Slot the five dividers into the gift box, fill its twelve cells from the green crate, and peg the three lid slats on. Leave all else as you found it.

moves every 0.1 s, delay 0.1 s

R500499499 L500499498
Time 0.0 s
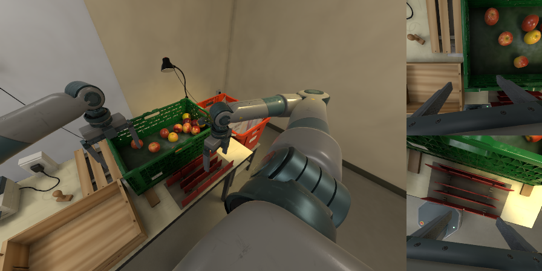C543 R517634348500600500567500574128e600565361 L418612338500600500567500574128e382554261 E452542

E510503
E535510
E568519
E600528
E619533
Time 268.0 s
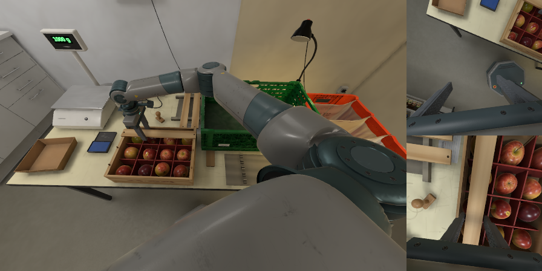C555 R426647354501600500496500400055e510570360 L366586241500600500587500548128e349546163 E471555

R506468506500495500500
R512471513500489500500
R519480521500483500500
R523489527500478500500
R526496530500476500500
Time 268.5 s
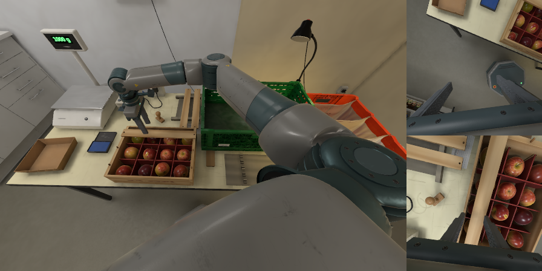C555 R429637359501600500509500400055e513564362 L366586241500600500587500549128e349546163 E471555

R527498531500474500500
R527499531500474500500
R526499530500475500500
R523499526500478500500
R519499521500482500500
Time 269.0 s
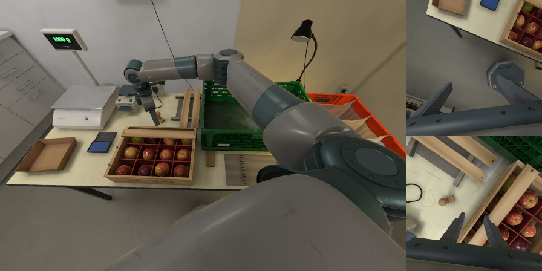C555 R439637372500600500543500410055e523562366 L366586241500600500587500548128e349546163 E471555

R515499517500485500500
R515500516500486499500
R518501520500483500500
R523502526500479500500
R526503530500476500500
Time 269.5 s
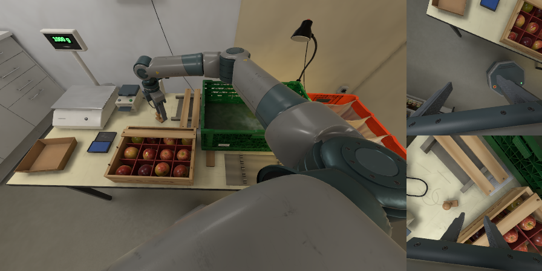C555 R446637380501600500563500423055e529561367 L366586241500600500587500549128e349546163 E471555

R528505532500475500500
R527506531500474500500
R527507531500474500500
R527507531500474500500
R528507532500474500500
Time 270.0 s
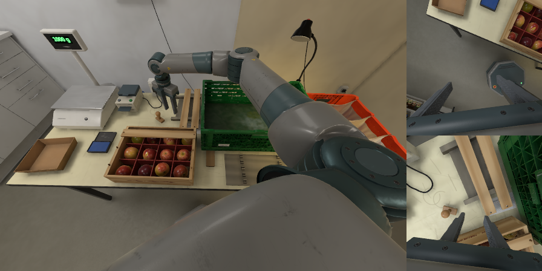C555 R456640392501600500587499450055e536562368 L366586241500600500587500548128e349546163 E471555

R528507532500474500500
R527507531500474500500
R526507529501476500500
R523506527501478501500
R519504521501482500500
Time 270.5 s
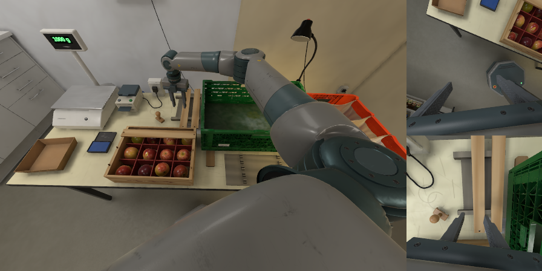C555 R466643405500600500599499484055e542563369 L366586241500600500587500548128e349546163 E471555

R514502515500487500500
R508501508
hold
hold
hold
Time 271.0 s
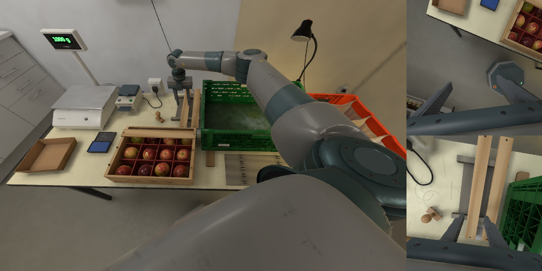C555 R470644410500600500600500498055e544563369 L366586241500600500587500549128e349546163 E471555

hold
R501509500
R501521500
R501535500
R502542499
R502541499
R502535499
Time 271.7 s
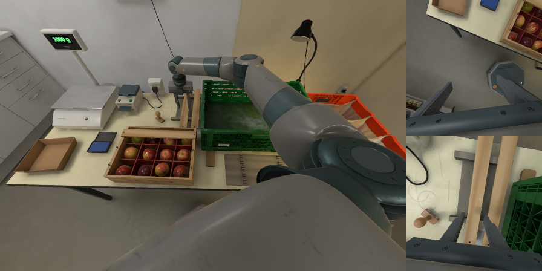C555 R470653410501600500600499498055e542568368 L366586241500600500587500548128e349546163 E471555

R501526500501500501500
R501519499
R501511500
hold
hold
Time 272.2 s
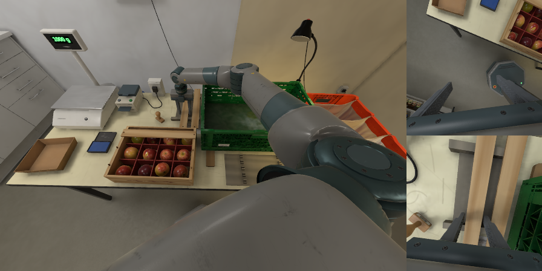C555 R470664410500600500600500498055e541574367 L366586241500600500587500548128e349546163 E471555

R501500499500500500460
R501499499500500500460
R501499499500500500460
R501499499500500500490
R501499500500500500490
R501499500500500500490
hold
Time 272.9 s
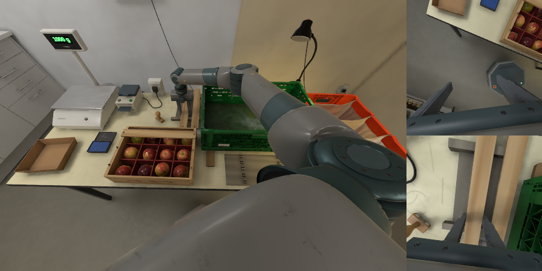C555 R470665410500600500600500498045e540575367 L366586241500600500587500549128e349546163 E471555

hold
R502499499
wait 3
R501488500
R501475500
R500459501
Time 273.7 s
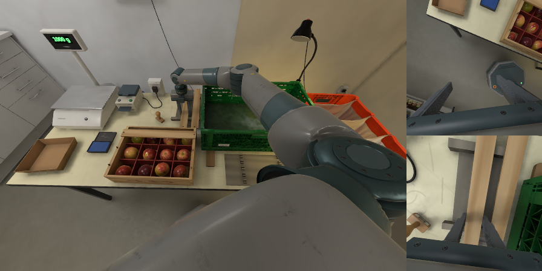C555 R471665410500600500600500498045e541574367 L366586241500600500587500548128e349546163 E471555

R500450500
R497448495500503500500
R494450487500508500500
R488454476499514500500
R482456467499519500500
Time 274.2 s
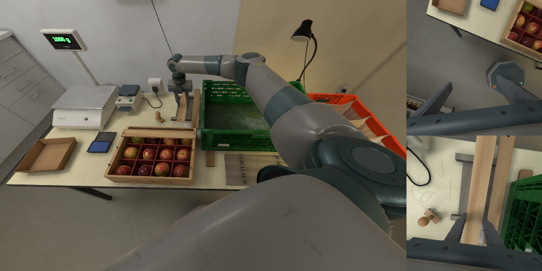C555 R469647409500600501600500495045e544565369 L366586241500600500587500548128e349546163 E471555

R478457460500522500500
R476457457500524500500e491476501
R476457457500524500500
R477458457499524500500
R477462457499524500500
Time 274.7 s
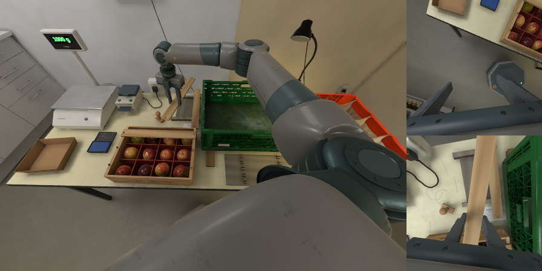C555 R461629394500600501594500465045e542555370 L366586241500600500587500549128e349546163 E471555

R477467457499524501500
R477478457500524500500
R477488457500524500500
R477495457500525500500
R477498457500525500500
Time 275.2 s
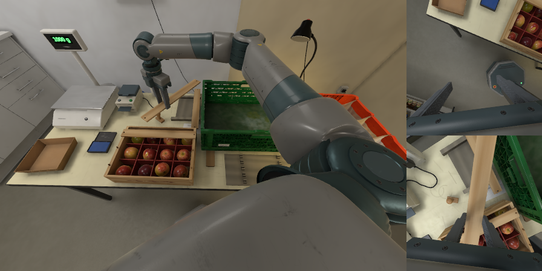C555 R451618377500600500577500436045e536550369 L366586241500600500587500548128e349546163 E471555

R477499457500525501500
R476499456500524501500
R476499456500524501500
R476499457499524500500
R477499457499524500500
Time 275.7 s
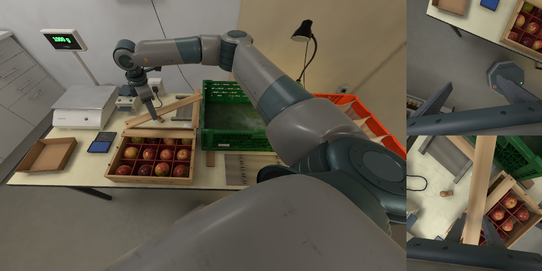C555 R441618360500600501550501413045e526550367 L366586241500600500587500548128e349546163 E471555

R477499457500525500500
R477499456500525500500
R477503457500524500500
R480519462500521500500
R483538469500517501500
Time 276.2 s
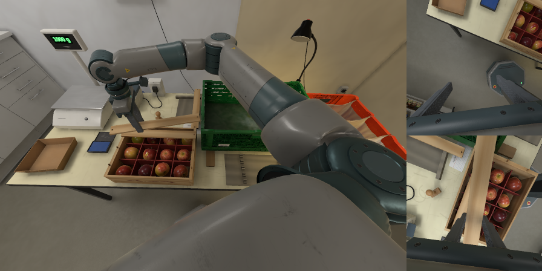C555 R431618342501600500517500401045e513550363 L366586241500600500587500548128e349546163 E471555

R488551476500513501500
R492553482500510501500
R495542488500507500500
R498530493
R499516497
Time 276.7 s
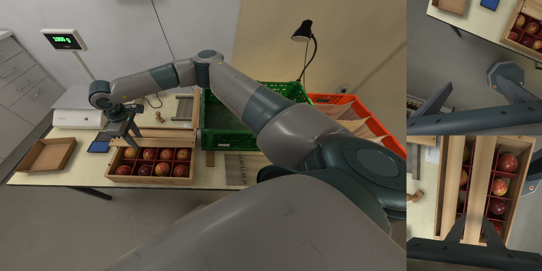C555 R425636332500600500498500400045e506561359 L366586241500600500587500548128e349546163 E471555

R501508498
hold
hold
hold
hold
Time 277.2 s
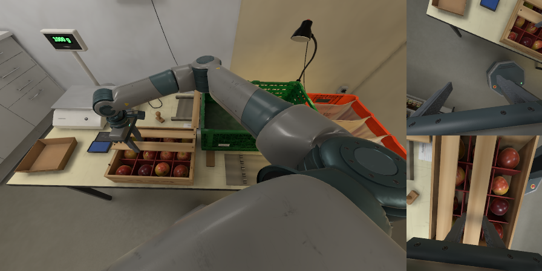C555 R425640332501600500496500400045e505564358 L366586241500600500587500548128e349546163 E471555

R501503500
R501508500
R501512499
R501512499
R501512499
R502512500
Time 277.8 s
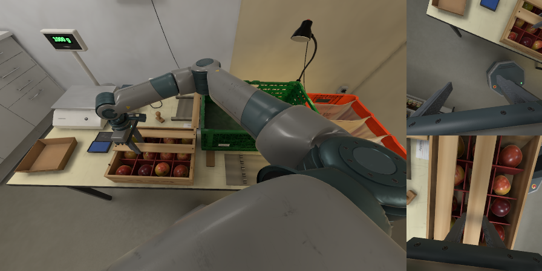C555 R425644332501600500496500400045e505566358 L366586241500600500587500548128e349546163 E471555

R502509500
hold
hold
hold
hold
R501502500500500501510
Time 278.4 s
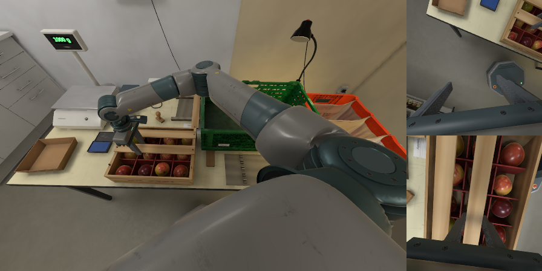C554 R425646332501600500496500400045e505568358 L366586241500600500587500549128e349546164 E471555

hold
hold
hold
hold
hold
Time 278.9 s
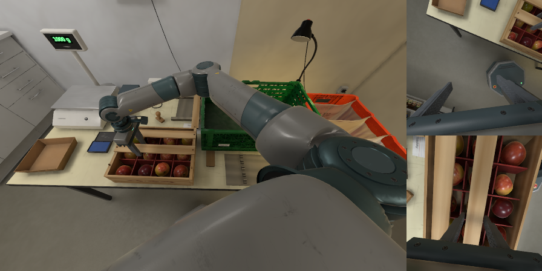C555 R425647332500600500496500400055e505568358 L366586241500600500587500548128e349546163 E471555

hold
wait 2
R501488499
R502477501500499500500
R507468507500496500500
R513468514499491499531
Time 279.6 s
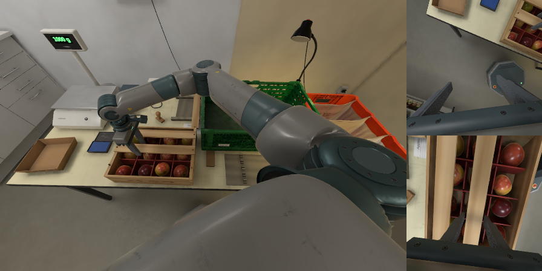C555 R425644332500600500496500400055e505567358 L366586241500600500587500549128e349546163 E471555

R522473525499485498500
R528480533498480498500
R532485538498478498500
R533488541498476498500
R534488541498476498500
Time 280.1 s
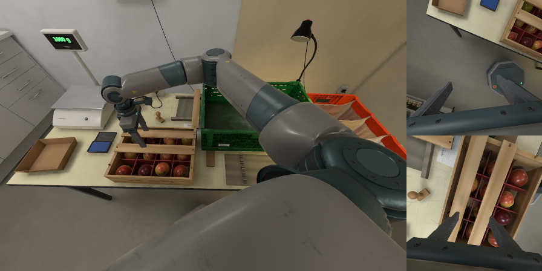C555 R433634342502600499517498401086e514560363 L366586241500600500587500548128e349546163 E471555

R534489541498476498500
R534488541498476498500
R534488542499475498500
R534488542499475498500
R534489541498476498500
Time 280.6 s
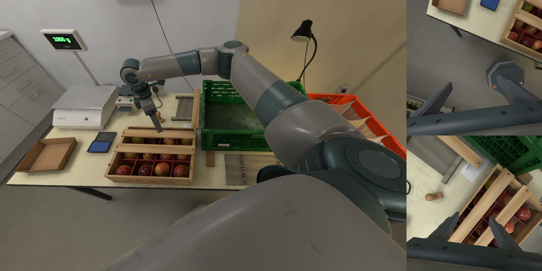C555 R446630359505600497549495413086e527556367 L366586241500600500587500548128e349546163 E471555

R534489541498476498500
R534488541498476498500
R534488542499475498500
R534488542499475498500e518488503
R534489542499475498500
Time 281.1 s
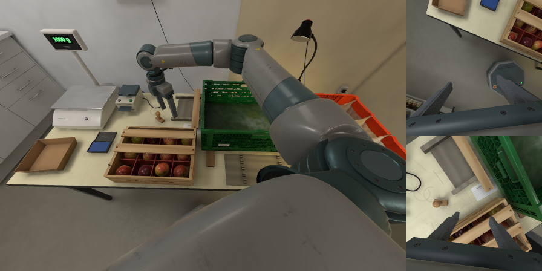C555 R459626376509600497576491435086e538553369 L366586241500600500587500549128e349546163 E471555

R534488542498476498500
R534488542498476498500
R534488542499476498500
R534489541499475498500
R534490541499475498500
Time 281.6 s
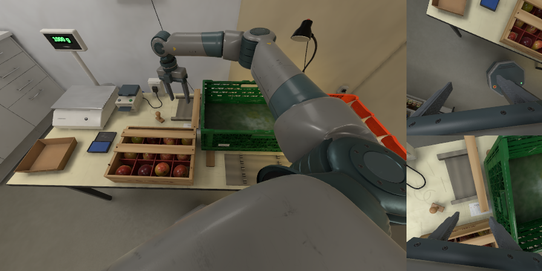C555 R472621393512599498593488465086e545549370 L366586241500600500587500549128e349546163 E471555

R532495540498476498500
R529504536498479498500
R521525525499486498500
R513546514
R506557505
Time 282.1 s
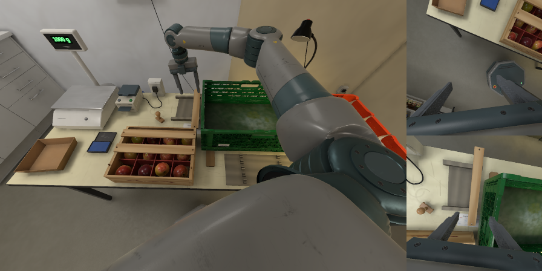C555 R484621409515599499599485495086e549549370 L366586241500600500587500548128e348546163 E471555

R502557501
R501546499
R501532499
R501518499
hold
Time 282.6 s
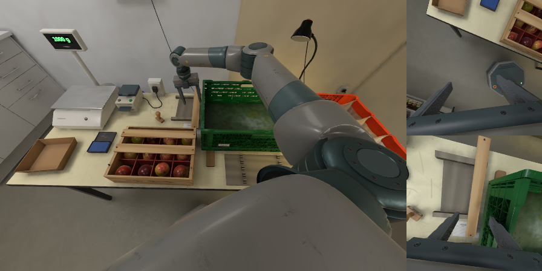C555 R485642410516599499599484498086e548559370 L366586241500600500587500548128e349546163 E471555

hold
hold
hold
hold
R501486500
R501472500
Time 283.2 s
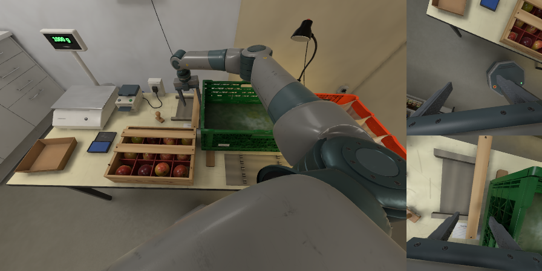C555 R485644410516599500599484498086e548561370 L366586241500600500587500549128e349546163 E471555

R501453500500499500500
R503441499
R508438499500500503500
R516444498500500506500
R527465498500500511500
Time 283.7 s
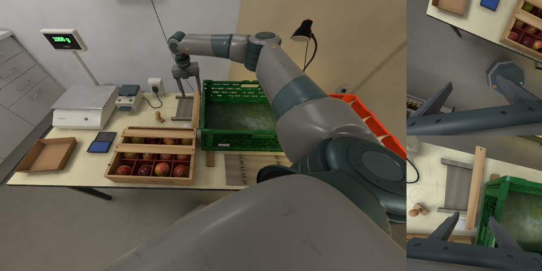C555 R486624410514599500599486498086e550552370 L366586241500600500587500548128e349546163 E471555

R535490498499500514500
R530522499499500512500e547515495
R518547499e525524496
R507559499e506526498
R502560499e497527499
